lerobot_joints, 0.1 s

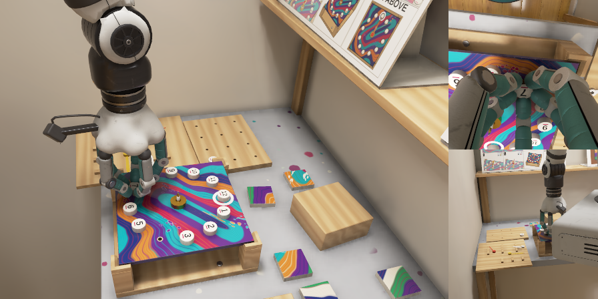R joints 38 25 136 0 20 -25, 341 -219 89, 0 0 -100, 97 -23 0, 16, tips 0 -16 146, 16 -5 146, 10 13 146, -9 13 147, -15 -5 146. Torso joints 787. Base. Camera -54 -497 510, 77 25 -59, 35 -94 5
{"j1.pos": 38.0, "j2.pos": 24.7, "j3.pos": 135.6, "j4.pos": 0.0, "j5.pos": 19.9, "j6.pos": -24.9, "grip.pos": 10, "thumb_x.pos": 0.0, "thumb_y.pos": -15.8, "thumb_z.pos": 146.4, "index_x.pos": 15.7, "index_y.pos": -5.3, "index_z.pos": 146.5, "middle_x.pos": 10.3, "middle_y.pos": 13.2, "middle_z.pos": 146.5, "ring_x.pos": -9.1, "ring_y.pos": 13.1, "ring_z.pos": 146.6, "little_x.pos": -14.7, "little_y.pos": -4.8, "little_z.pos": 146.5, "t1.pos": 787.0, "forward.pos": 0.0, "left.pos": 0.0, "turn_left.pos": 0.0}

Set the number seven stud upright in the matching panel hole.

{"j1.pos": 38.1, "j2.pos": 25.5, "j3.pos": 135.3, "j4.pos": -0.1, "j5.pos": 19.3, "j6.pos": -25.4, "grip.pos": 1, "thumb_x.pos": 0.0, "thumb_y.pos": -11.4, "thumb_z.pos": 144.3, "index_x.pos": 9.2, "index_y.pos": -3.1, "index_z.pos": 142.7, "middle_x.pos": 7.8, "middle_y.pos": 8.5, "middle_z.pos": 144.2, "ring_x.pos": -5.6, "ring_y.pos": 7.8, "ring_z.pos": 143.6, "little_x.pos": -8.2, "little_y.pos": -3.0, "little_z.pos": 142.8, "t1.pos": 787.0, "forward.pos": 0.0, "left.pos": 0.0, "turn_left.pos": 0.0}
